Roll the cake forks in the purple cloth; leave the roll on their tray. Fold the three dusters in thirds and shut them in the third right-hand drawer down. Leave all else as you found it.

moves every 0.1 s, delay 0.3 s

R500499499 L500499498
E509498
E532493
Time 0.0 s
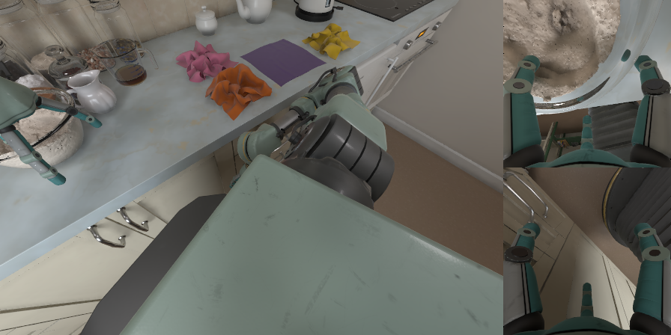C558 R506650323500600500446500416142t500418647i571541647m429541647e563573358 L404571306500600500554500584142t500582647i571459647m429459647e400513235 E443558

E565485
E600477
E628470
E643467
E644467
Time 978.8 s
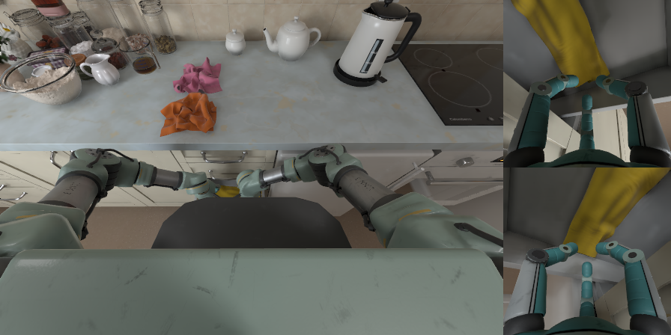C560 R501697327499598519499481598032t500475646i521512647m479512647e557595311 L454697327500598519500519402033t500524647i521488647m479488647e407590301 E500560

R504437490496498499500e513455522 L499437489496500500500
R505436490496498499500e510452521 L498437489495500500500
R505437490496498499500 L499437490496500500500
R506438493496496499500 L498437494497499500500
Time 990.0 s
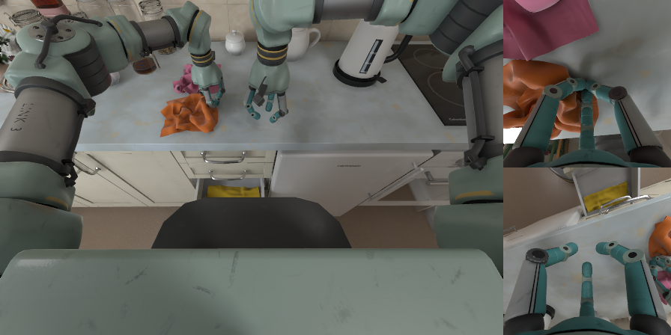C560 R513587344500600500432500574032t500475646i521512647m479512647e579521321 L469611382503600501591497542000t500506647i508495646m493496646e427540323 E500560

hold
Li462523461
L500502498
hold
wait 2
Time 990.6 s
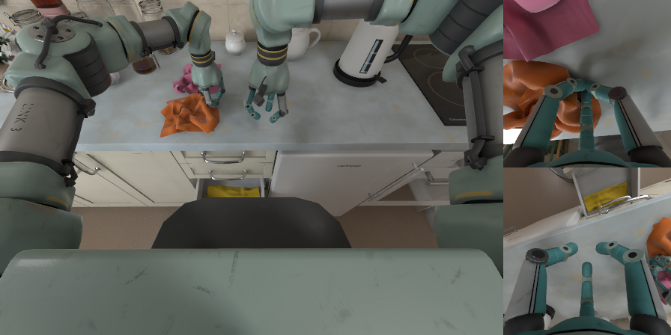C560 R513587343500600500432500574032t500475646i521512647m479512647e579521321 L469611382503600501591497542000t500505647i508495646m495496646e427540323 E500560

hold
L500497498
L500495498499500502500
L500490499499501503500
L501485500499501503500
L500481500
L499480500
L498480501
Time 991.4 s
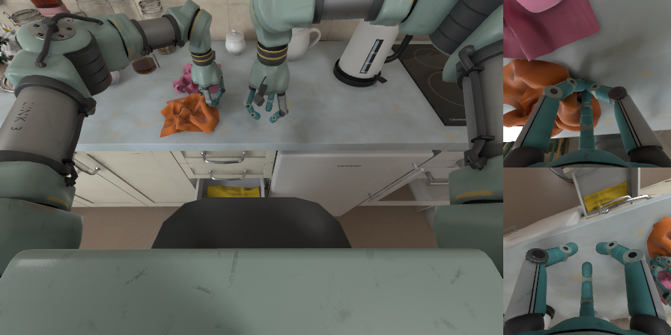C560 R513587343500600500432500574032t500475646i521512647m479512647e580520321 L469609381501600500591499541000t500505647i508494646m494496646e429538323 E500560

L498481502
L498483502
L499487500
L500492499
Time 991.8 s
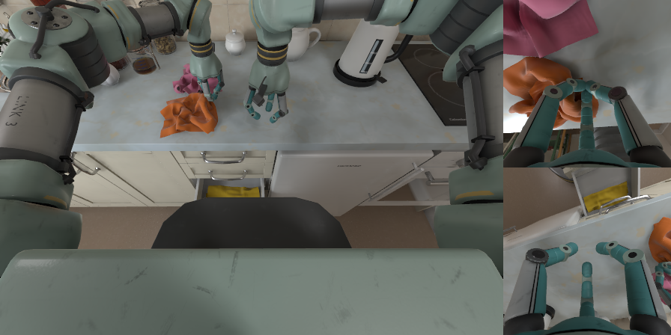C560 R513587343500600500432500574032t500475646i521512647m479512647e580520321 L469602383500600500591500541000t500505647i508494646m494496646e430534323 E500560

hold
hold
hold
L498494499500499500500
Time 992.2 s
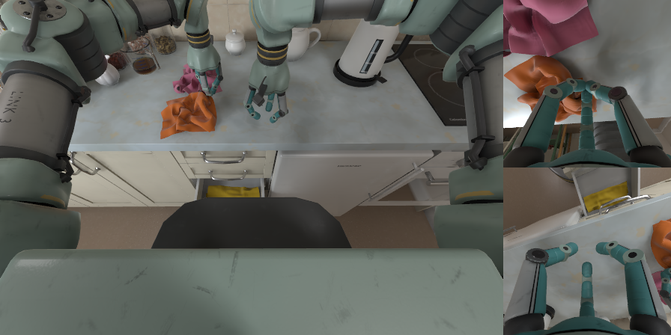C560 R513587343500600500432500574032t500475646i521512647m479512647e580520321 L468599383500600500591500541000t500505647i508494646m494496646e430533323 E500560

L496489499501498500500
L494480501501497500500
L492475501502496500500
L491471502502495500500
L490470502502495500500
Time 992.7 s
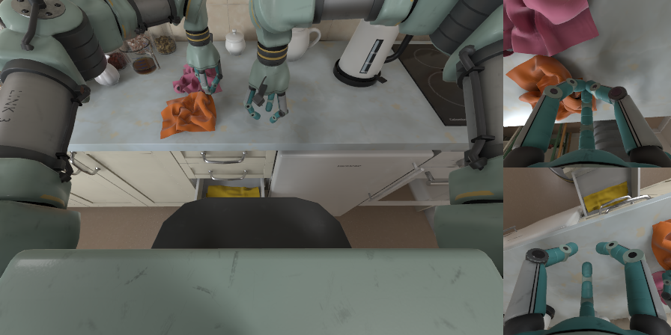C560 R513587343500600500432500574032t500475646i521512647m479512647e580520321 L467597383500600500591500542000t500505647i508494646m494496646e430531323 E500560

L491471503502495500500
L491471503502495500500
L491471502502494500500
L491470502502494500500
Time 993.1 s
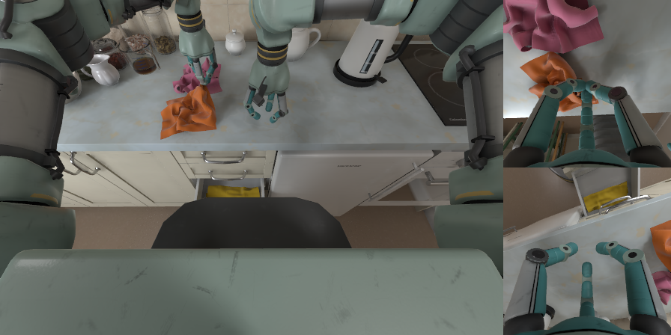C560 R513587343500600500432500574032t500475646i521512647m479512647e580520321 L464588385500600503588499547000t500505647i508494646m494496646e429525322 E500560

L491470502502494500500
L491471502502495500500
L493475501501496500500
L494481500501496500500
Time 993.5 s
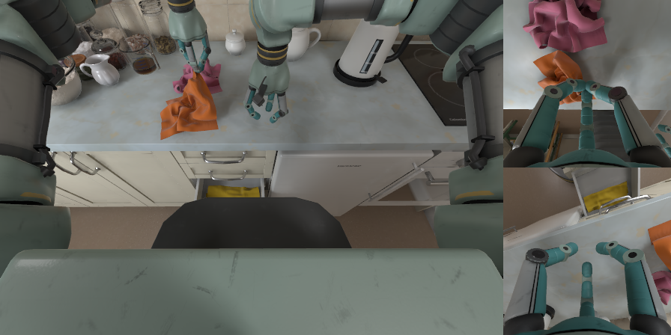C560 R513587343500600500432500574032t500475646i521512647m479512647e580520321 L461578386500600505585497553000t500505647i508494646m494496646e428520320 E500560

L497489499
hold
hold
hold
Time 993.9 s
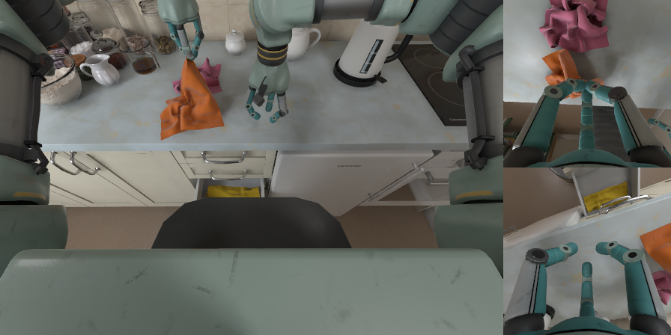C560 R513587343500600500432500574032t500475646i521512647m479512647e580520321 L459570388500600506581496558000t500505647i508494646m494496646e429516319 E500560

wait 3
R494501504500493500500i499500500m501500500 L499500498500500499500
R488504509501485501500t500504499i493496498m507496498 L498503499
R483506513501479501500t500502500i499500500m501500500 L497505499500499499500
R482506514501477501500t500506498i492496497m508495497 L497505499501499499500
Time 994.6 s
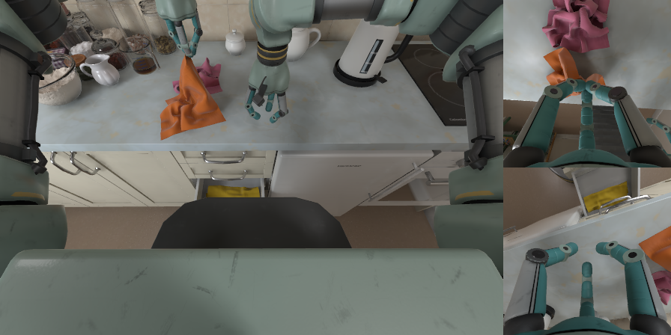C560 R513587343500600500432500574032t500475646i521512647m479512647e579521321 L458570388500600507581496558000t500505647i508494646m494496646e429516319 E500560

R482506514501477501500t500499501i502501501m497502501 L497505498501498499500
R482506513501477501500 L497504498
R482506513501477501500 L497505498500499499500
R482506514501477501500 L498505498500499498500
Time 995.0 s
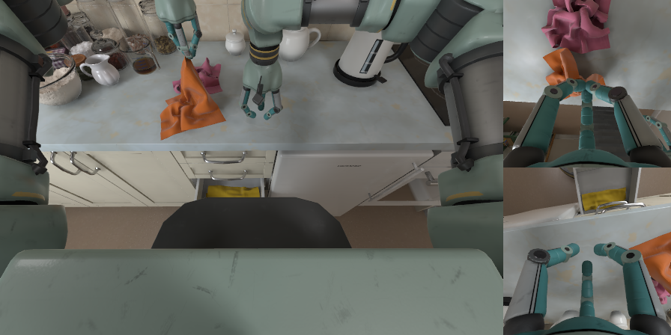C560 R507590349499600500415499552021t500480645i516509645m485509645e573526323 L457572388501600507581495559000t500505647i508494646m494496646e427517319 E500560

R482506514501477501500m499500500 L498505498
R482506514501477501500 L498505499500499499500
R482506513501477501500 L497504499500499499500
R483506514502478501500 L497504499
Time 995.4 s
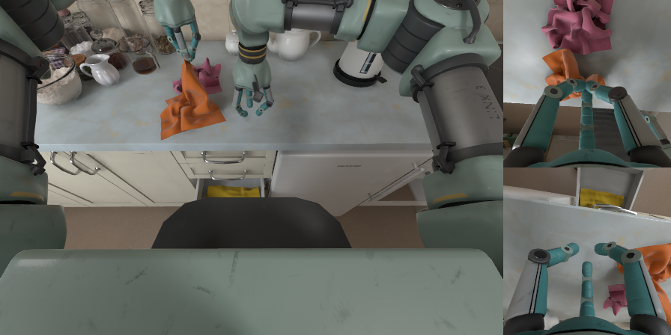C560 R501592353498600500405498530029t500477647i519511647m480512647e566533325 L457574388503600507580494560000t500505647i508494646m494496646e425519319 E500560

R483506513502478501500 L497504498500499499500
R482505513501477501500 L498505498500499499500
R482505514501477501500 L498505498500498499500
R482505514501477501500 L498505498
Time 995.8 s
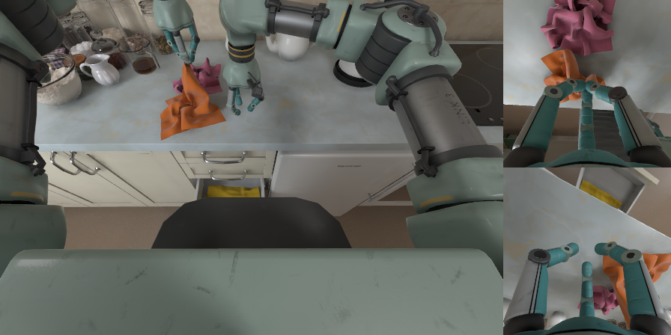C560 R495594358497600500400497503029t500477647i519511647m480511647e559538326 L455576388504600507579493561000t500505647i508495646m494496646e424520319 E500560

R483506514502477501500 L498505498500499499500
R484505513502478501500 L498504499500499499500
R489504508501485501500 L499502498
L500500498
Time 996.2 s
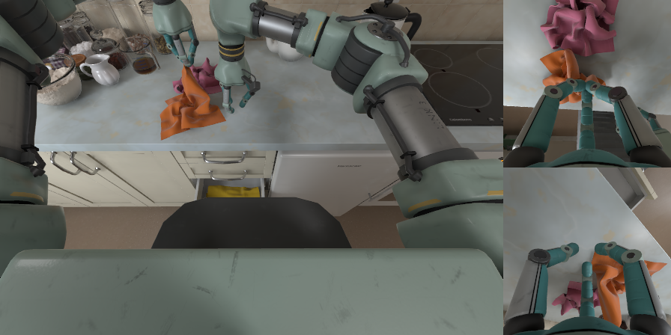C560 R488597364495600500403496476029t500477647i519511647m480511647e550543326 L454578388505600507578492562000t500505647i508495646m494496646e423522319 E500560

hold
hold
hold
hold
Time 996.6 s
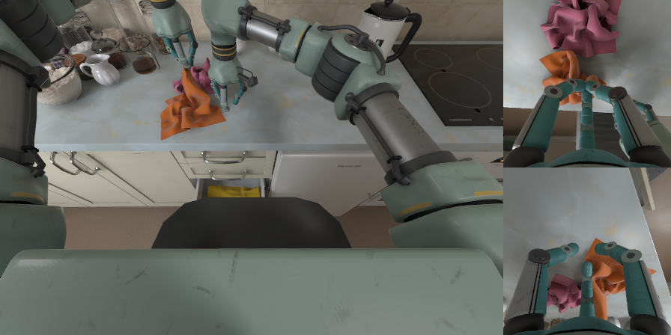C560 R484598367495600500409495460029t500477647i519511647m480511647e545545325 L454579388506600507577491563000t500505647i508495646m494496646e422522319 E500560

L502499498
R502498498
hold
hold
hold
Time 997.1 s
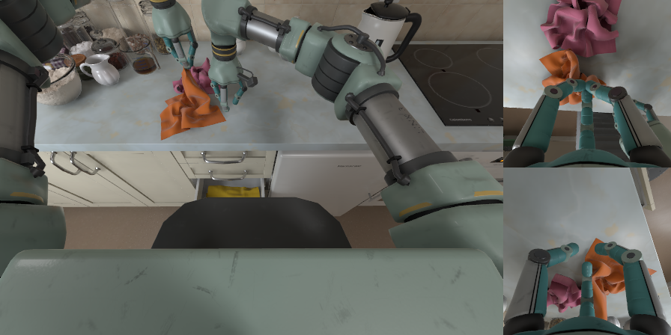C560 R484598367495600500409495460029t500477647i519511647m480511647e545545325 L454579388506600507577491563000t500505647i508495646m494496646e422522319 E500560

hold
R499501499500499500500i501501500
R496504500
R493509501500498499500
R490511502500497499500
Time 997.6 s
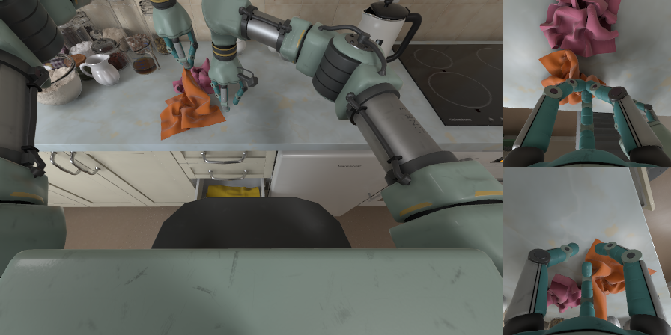C560 R484599367495600500409495459030t500477647i520511647m480511647e545545326 L454579388506600507577491563000t500505647i508495646m494496646e422522319 E500560

R489513502501496498500
R489514502501497498500
R493516501501498496500
R497517500501499495500
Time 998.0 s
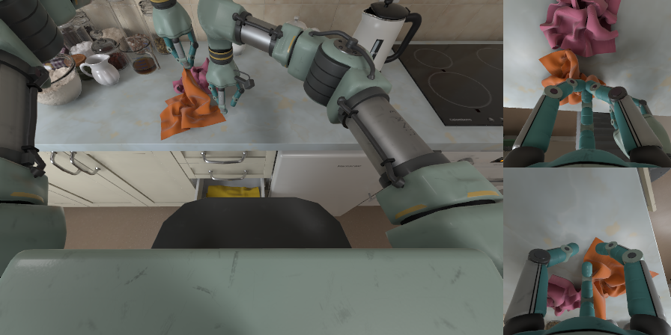C560 R481603368496600500410497456030t500477647i520512647m480511647e540547324 L454579388506600507577491563000t500505647i508495646m494496646e422522319 E500560

R501514499502499495500
R502511498502500496500
hold
hold
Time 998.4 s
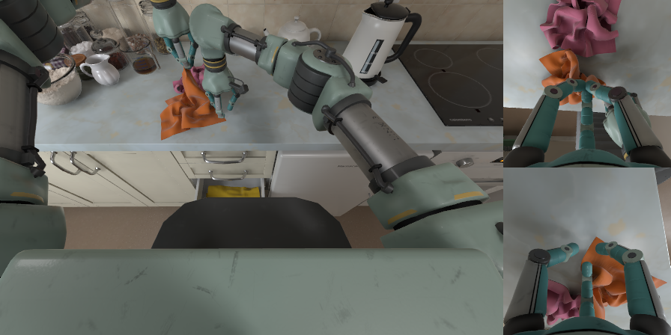C560 R479609369502600501411502455030t500477647i520512647m480511647e533550323 L454579388506600507577491563000t500505647i508495646m494496646e422522319 E500560

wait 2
R501500498
R501502498
R501504498
R502503498
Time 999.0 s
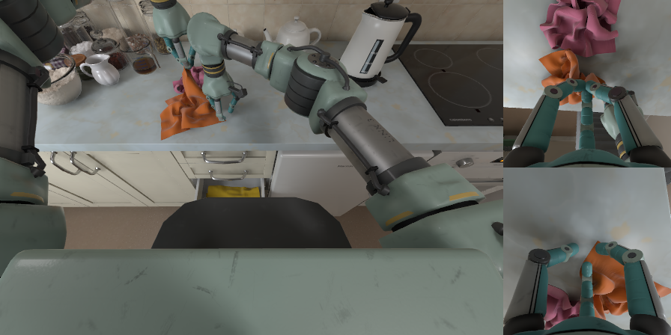C560 R479610369503600502411504455030t500477647i520512647m480511647e532551322 L454579388506600507577491563000t500505647i508495646m494496646e422522319 E500560

R502503498
Rm499501501 L501499499
Ri501501501m499502501
hold
